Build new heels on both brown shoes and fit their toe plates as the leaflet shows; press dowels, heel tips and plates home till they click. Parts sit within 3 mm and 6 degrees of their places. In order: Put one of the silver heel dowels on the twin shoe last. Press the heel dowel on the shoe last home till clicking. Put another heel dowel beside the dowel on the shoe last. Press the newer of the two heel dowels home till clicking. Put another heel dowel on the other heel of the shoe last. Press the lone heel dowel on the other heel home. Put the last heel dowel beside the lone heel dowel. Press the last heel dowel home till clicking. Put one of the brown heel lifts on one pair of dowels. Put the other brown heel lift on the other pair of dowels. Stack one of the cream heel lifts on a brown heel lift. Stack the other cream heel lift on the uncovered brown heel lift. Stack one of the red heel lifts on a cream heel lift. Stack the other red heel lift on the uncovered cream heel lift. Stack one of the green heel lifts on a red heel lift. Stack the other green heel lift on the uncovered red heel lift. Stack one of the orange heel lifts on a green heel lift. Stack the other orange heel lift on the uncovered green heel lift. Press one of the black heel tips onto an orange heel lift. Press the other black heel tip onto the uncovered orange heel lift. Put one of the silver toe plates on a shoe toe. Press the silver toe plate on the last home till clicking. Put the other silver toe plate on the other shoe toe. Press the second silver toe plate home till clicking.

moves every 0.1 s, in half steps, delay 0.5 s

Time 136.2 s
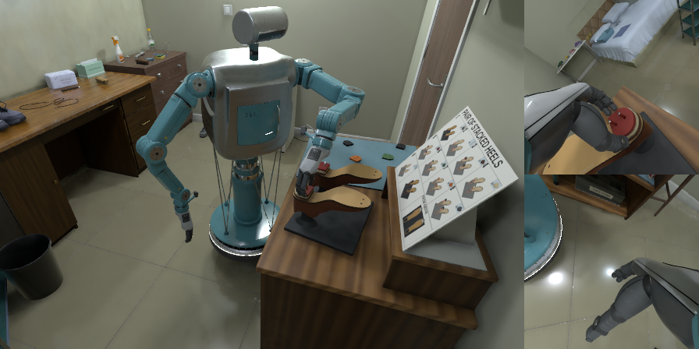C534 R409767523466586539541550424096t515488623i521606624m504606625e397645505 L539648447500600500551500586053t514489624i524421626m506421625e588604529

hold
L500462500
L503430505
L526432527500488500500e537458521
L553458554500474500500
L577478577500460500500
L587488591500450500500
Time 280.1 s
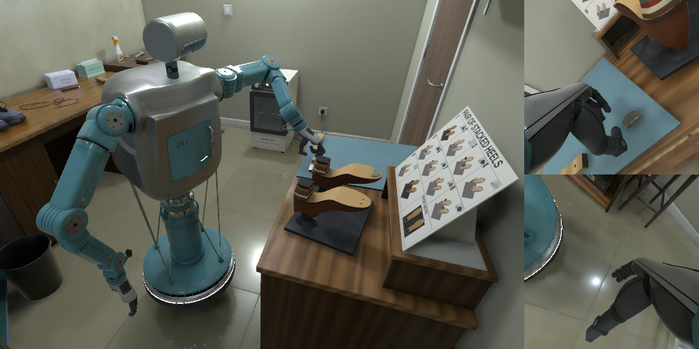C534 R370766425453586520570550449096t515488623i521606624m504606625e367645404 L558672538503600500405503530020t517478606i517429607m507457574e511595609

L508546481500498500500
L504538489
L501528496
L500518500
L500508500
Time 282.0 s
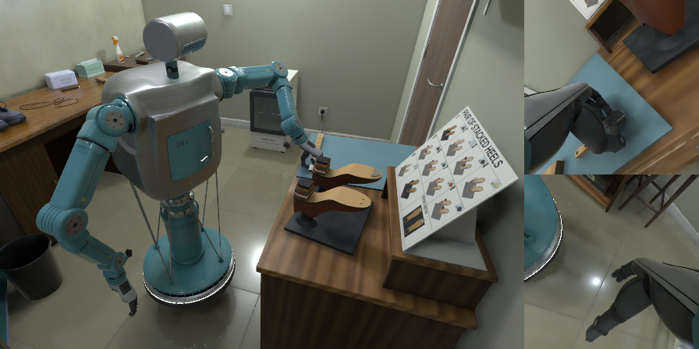C534 R370766425453586520570550449096t515488623i521606624m504606625e367645404 L560685533503600500404503529012t517473606i518435608m507457574e519600602

L500496500m500500497
L500478500m500500497
L501454496i501505498m500500497
L504434480
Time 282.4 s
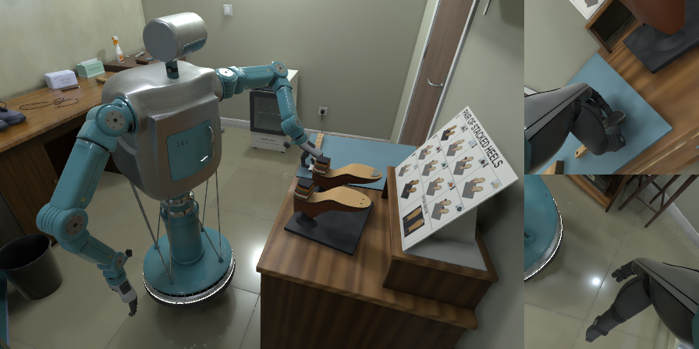C534 R370767425453586520570550449096t515488623i521606624m504606625e367645404 L560685533503600500404503529010t517472606i518437607m507457572e519600602

L503422460500502500500m500500497
L507408442500504500500
L508398434500506500500
L509392430500506500500m500499497
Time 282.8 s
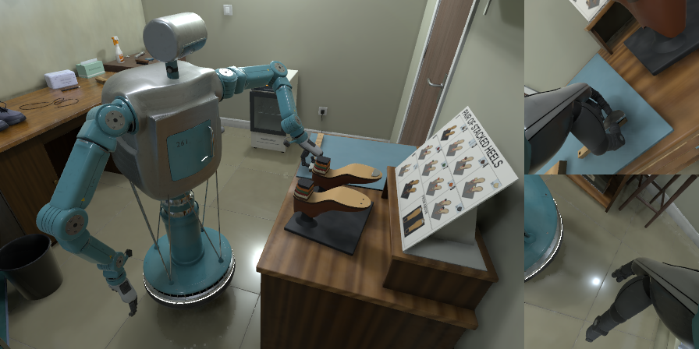C534 R370767425453586520570550449096t515488623i521606624m504606625e367645404 L560682533503600500404503529009t517471606i518436608m507457569e519599602

L509394430500506500500
L509404420500508500500
L511418408500508500500e552482426
L512442392500508500500e556480407
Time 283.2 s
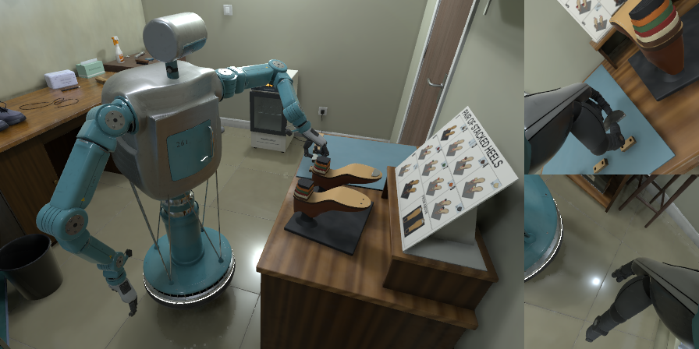C534 R370766425453586520570550449096t515488623i521606624m504606625e367645404 L561665524503600499405503531009t517471606i518436608m507457566e519597602

L514464381500508500500e554484394
L513486374500510500500e547494389
L515494373498508500500e536498383
L515496373498508500500e525498385
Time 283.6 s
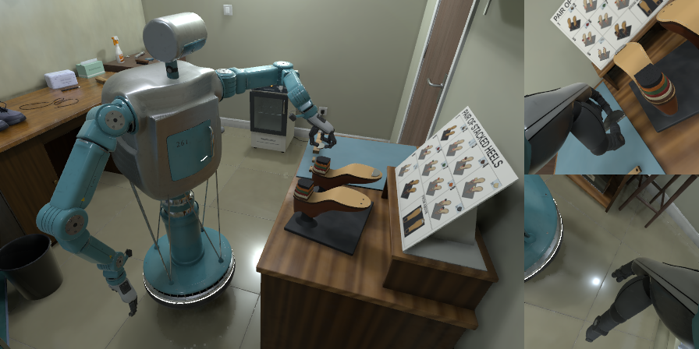C534 R370766425453586520570550449096t515488623i521606624m504606625e367645404 L563644509503600499407503536010t517471606i518436608m507456563e527596593

L515498375498508500500e515498383
L515504373498508498500e506500381
L515504373498506498500
L515510375498506498500
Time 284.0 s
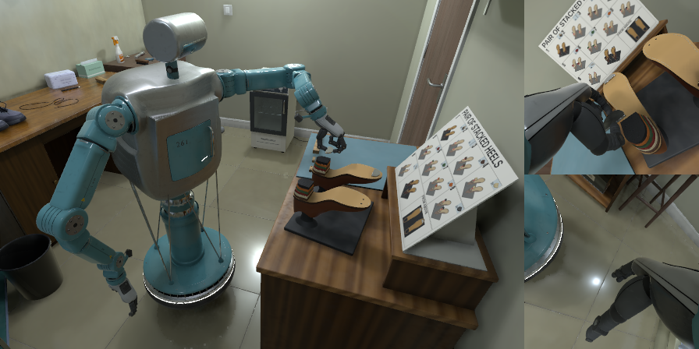C534 R370767425453586520570550449096t515488623i521606624m504606625e367645404 L566638484502600499409502541010t517471606i518436608m507456563e538593571

L514516379498506498500
L513522407498504498500
L509522441
L507514473
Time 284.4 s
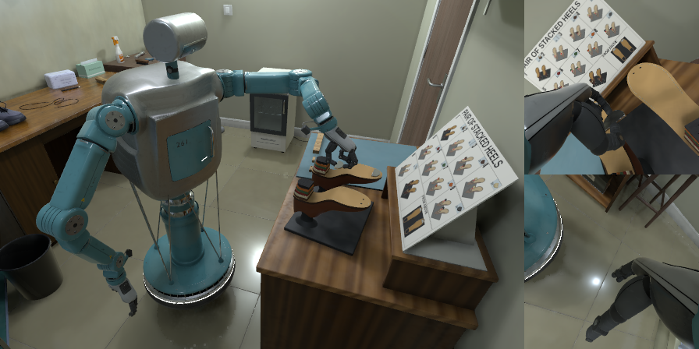C534 R370766425453586520570550449096t515488623i521606624m504606625e367645404 L568638457502600499411502546010t517471606i518436608m507456563e541592546

hold
hold
hold
hold
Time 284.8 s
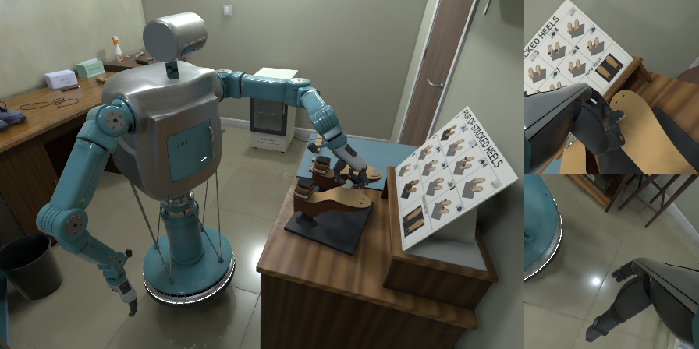C534 R370767425453586520570550449096t515488623i521606624m504606625e367645404 L570641435502600499413502549010t517471606i518436608m507456563e536594522

hold
hold
L514502480
L527504462500498500500
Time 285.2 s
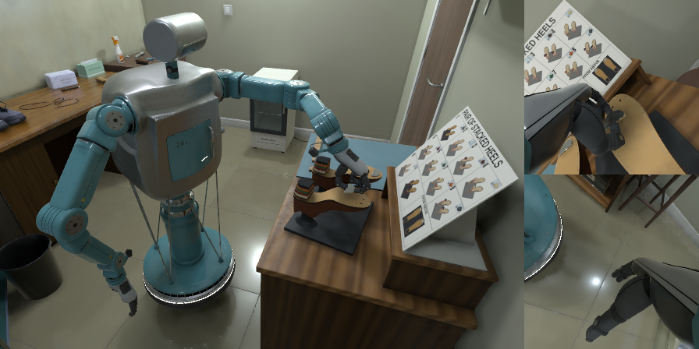C534 R370766425453586520570550449096t515488623i521606624m504606625e367645404 L571642433503600498413503549010t517471606i518436608m507456563e535595519

L530506457500496500500
L527504464
L520504479498498500500
L514508492
L510510500
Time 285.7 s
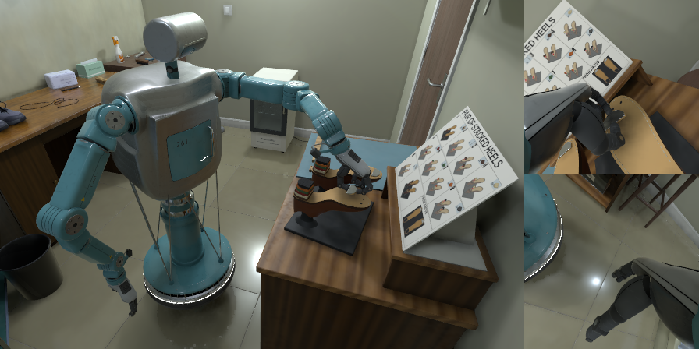C534 R370766425453586520570550449096t515488623i521606624m504606625e367645404 L573642431503600498413503549010t517471606i518436608m507456563e534595517

L508510499
L504508499
hold
L500502500
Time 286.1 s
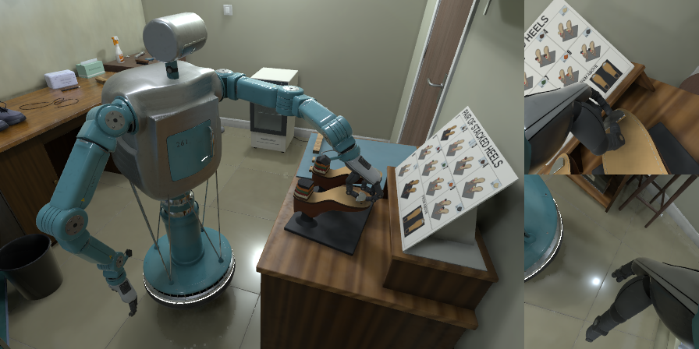C534 R370767425453586520570550449096t515488623i521606624m504606625e367645404 L578644425502600498412503547010t517471606i518436608m507456563e528596506

L500502500
hold
hold
hold
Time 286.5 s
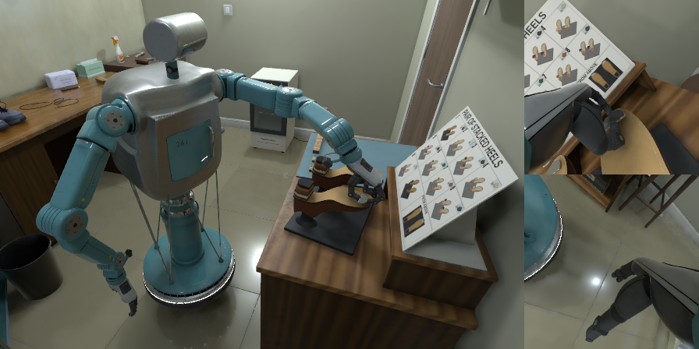C534 R370767425453586520570550449096t515488623i521606624m504606625e367645404 L579645425502600498412503547010t517471606i518436608m507456563e527597505

Lt500498499i500504498
Lt500499500i500501500
Lt500501500i500499500
Lt500502500i500499500
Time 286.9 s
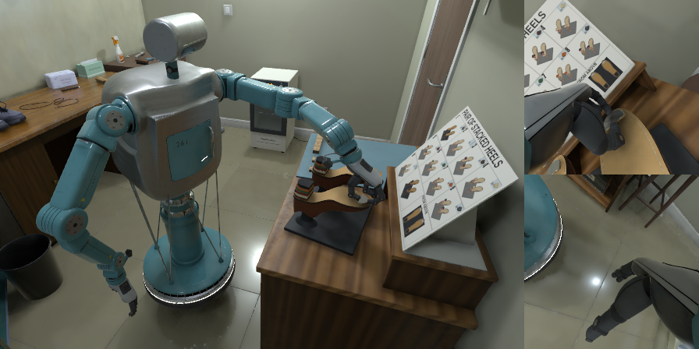C534 R370767425453586520570550449096t515488623i521606624m504606625e367645404 L579646425502600498412503547010t517471606i518436608m507456563e527597505

Lt500503500i500498499
Lt500503500
Li500498500
Lt500501500m500501503
Lm500500506
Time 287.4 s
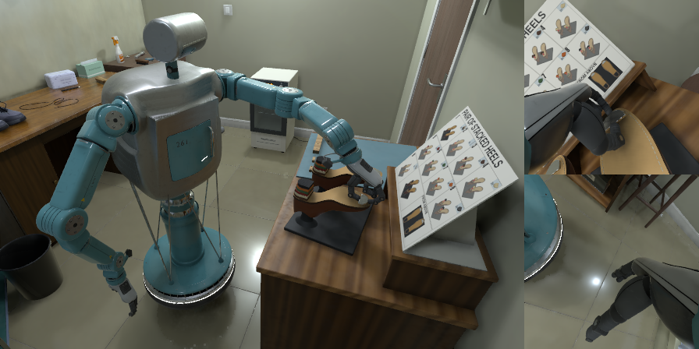C534 R370767425453586520570550449096t515488623i521606624m504606625e367645404 L579646425502600498412503547011t517471607i518435608m507456563e527597505

L500500500502500500500t500499500m500502507
Lm500500506
L500490500m500500505
L500482502m499499504
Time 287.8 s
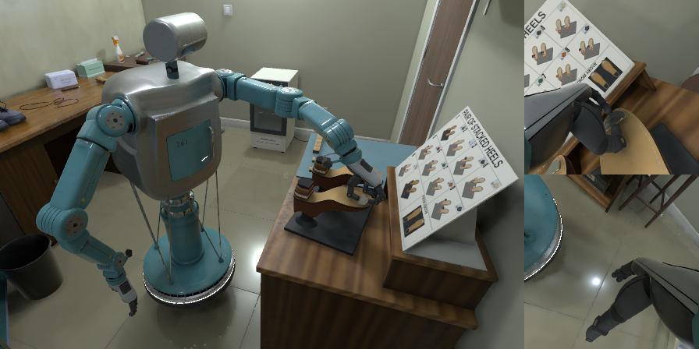C534 R370766425453586520570550449096t515488623i521606624m504606625e367645404 L579646425502600498412503547015t517474607i518433608m507456563e527597505

L491482504502500502500
L480490509
L476496510e516490523
L480500511
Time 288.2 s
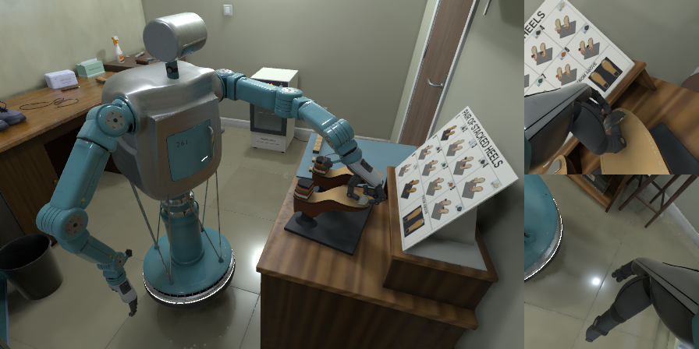C534 R370767425453586520570550449096t515488623i521606624m504606625e367645404 L579646425502600499412503547014t517474607i518433608m507457570e526597504

L486502508
L495504503
hold
hold
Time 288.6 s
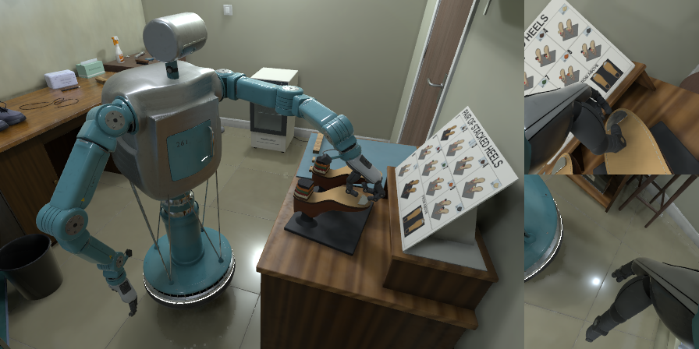C534 R370767425453586520570550449096t515488623i521606624m504606625e367645404 L577643426501600499412501547014t517474607i518433608m506456574e528596506

hold
L500508500
L500516500502500500500
L502522498
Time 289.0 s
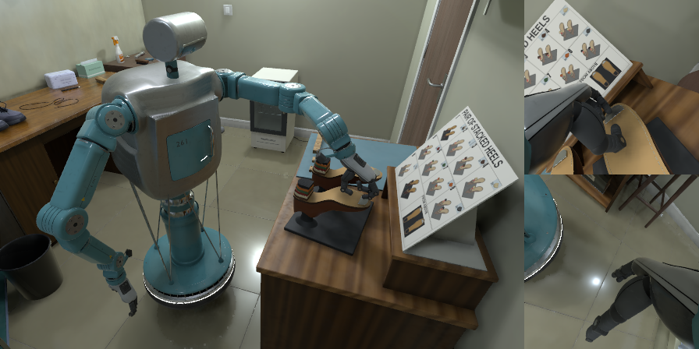C534 R370767425453586520570550449096t515488623i521606624m504606625e367645404 L574643427501600499412502547014t517474607i518433608m506456574e530595509

L502522498
L500528498i499499501
L500532500
L500532500502500502500i499497504
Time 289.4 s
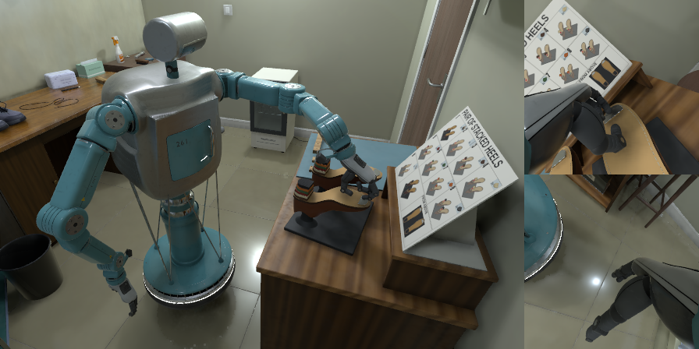C534 R370767425453586520570550449096t515488623i521606624m504606625e367645404 L574644427501600500412501547014t517474607i518433608m506456574e530595509

L498528502i499496505
L496518501i498495506
L493504503
L495492503i498495506
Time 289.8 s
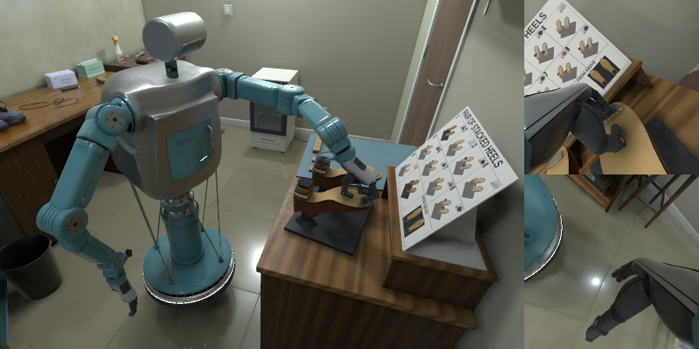C534 R370766425453586520570550449096t515488623i521606624m504606625e367645404 L575646427502600499412502547013t517473607i518435605m506456574e529596508

L498484502
L500486502i499496503
L500492500i500499500
Li501502497
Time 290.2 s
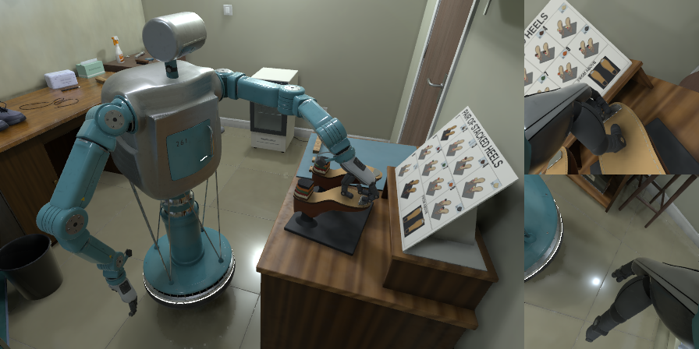C534 R370767425453586520570550449096t515488623i521606624m504606625e367645404 L575645427502600498412503547013t517473607i518434606m506456574e530597509

Li501503497
hold
L500496500
L500492500
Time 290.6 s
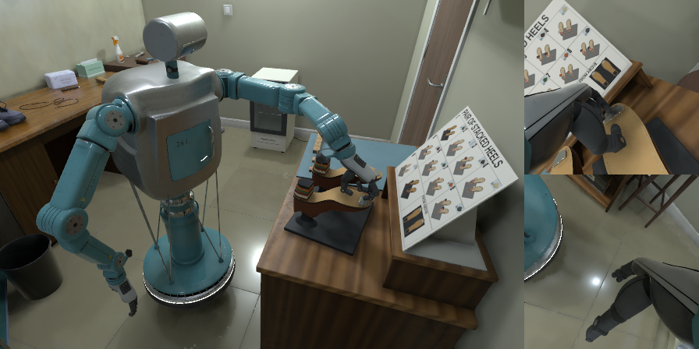C534 R370767425453586520570550449096t515488623i521606624m504606625e367645404 L574643427501600500412501547016t517473607i516429611m506456574e530595509

L493474503t499503500i499498500
L482448511
L473430534t499506500i499495500e524460545
L474428564e535458576
L483444594t500505500i500496499
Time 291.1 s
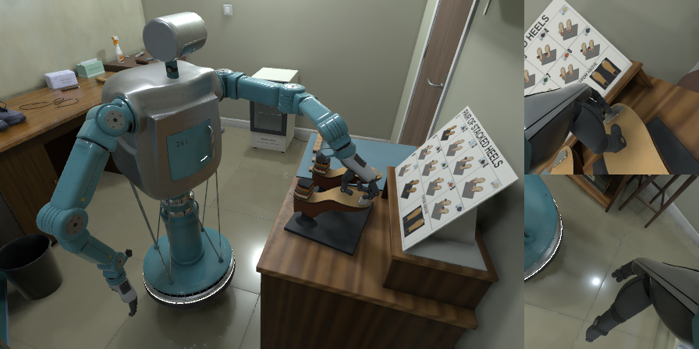C534 R370766425453586520570550449096t515488623i521606624m504606625e367645404 L574643427501600500412501547015t517474607i517432608m506456574e530595509

L494464613t500504500i500496499
L500482622t499504500i499496499
L502490624t499504501i499496501
L502492624t499505503i499496503e507496619
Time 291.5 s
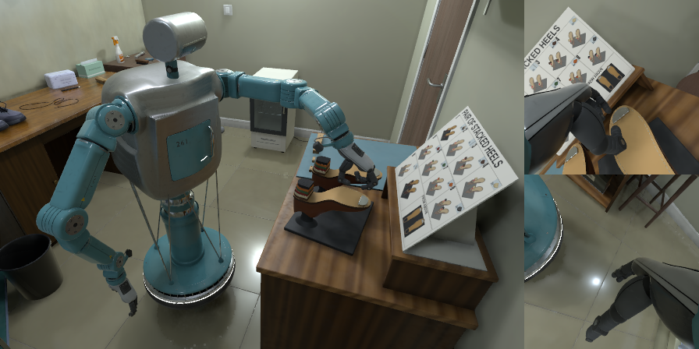C534 R370767425453586520570550449096t515488623i521606624m504606625e367645404 L571633430501600500412501547019t517477607i517429608m506456574e532590514

L504494625t499504504i499495505
L504494625t499504504i499496504
L504494625t500504506i500496507
L504494623t500504506i500496506
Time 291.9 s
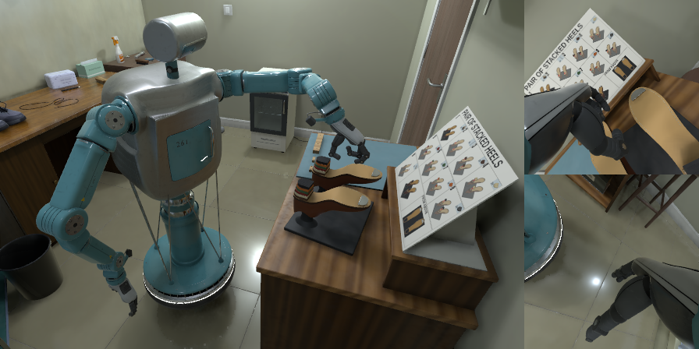C534 R370766425453586520570550449096t515488623i521606624m504606625e367645404 L569625452502600499412502547027t516482607i516424607m506456574e540587536

L504492623t500503505
L504494625
L504492625
L503494606
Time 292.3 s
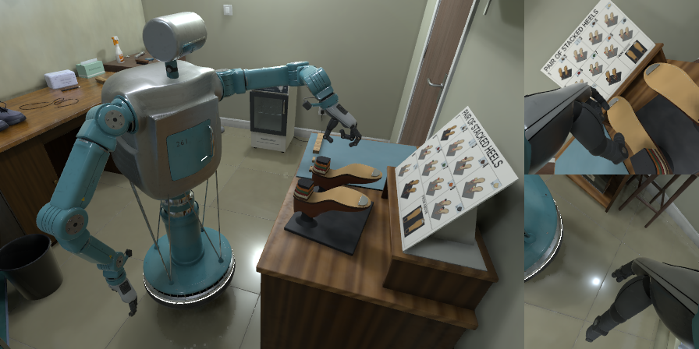C534 R370766425453586520570550449096t515488623i521606624m504606625e367645404 L570623477502600499412502547035t515487611i515418612m506456574e540587561

L502494578
L502498545
L501500518
hold
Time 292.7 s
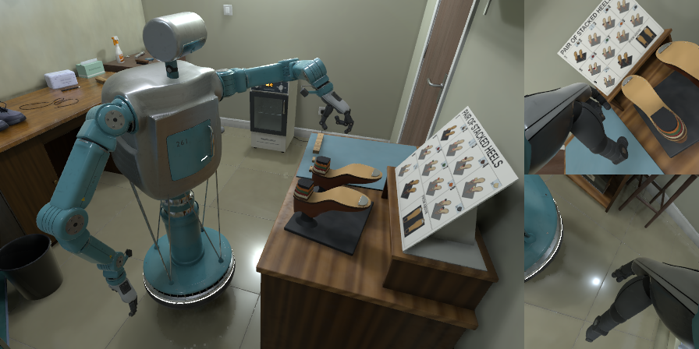C534 R370766425453586520570550449096t515488623i521606624m504606625e367645404 L570621502501600499412502547041t515491617i515414618m506456574e532589584

hold
hold
hold
hold
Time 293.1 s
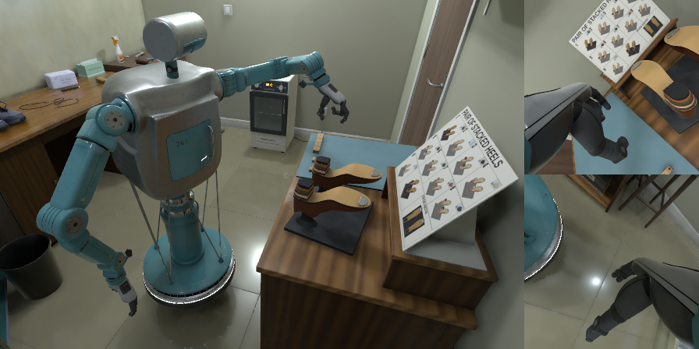C534 R370766425453586520570550449096t515488623i521606624m504606625e367645404 L571620520501600499412501547041t515491617i515414618m506456574e523591598

hold
hold
hold
hold
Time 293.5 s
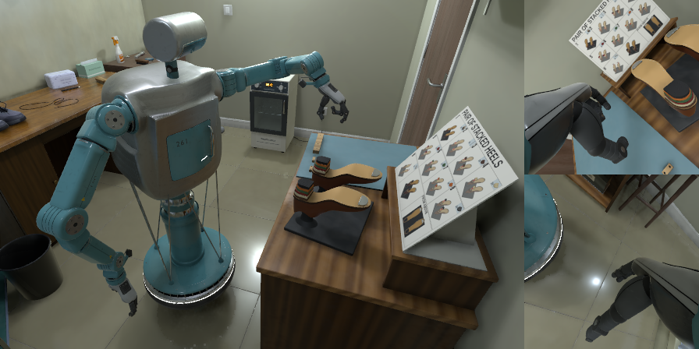C534 R370766425453586520570550449096t515488623i521606624m504606625e367645404 L571620520501600500412501547041t515491617i515414618m506456574e523591598

hold
hold
hold
hold
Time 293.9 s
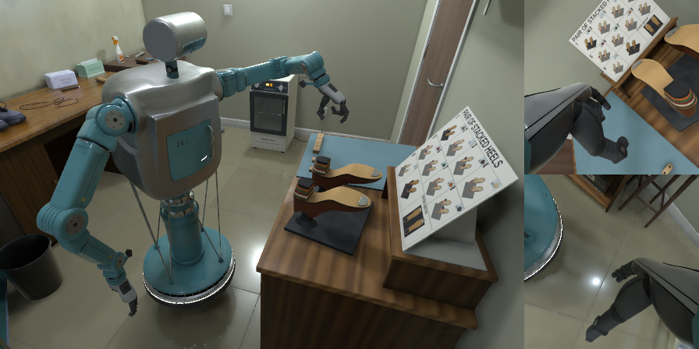C534 R370766425453586520570550449096t515488623i521606624m504606625e367645404 L571620520501600500412501547041t515491617i515414618m506456574e523591598

done
